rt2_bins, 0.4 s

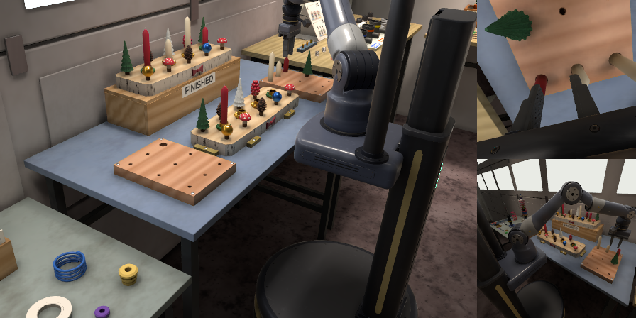R 474 -454 124, -1 1 -100, 2 100 1, 36. Base. Camera -281 1282 680, 42 -76 -49, -86 -50 4

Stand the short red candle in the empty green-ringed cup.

0 141 103 95 128 128 128 172 128 128 128
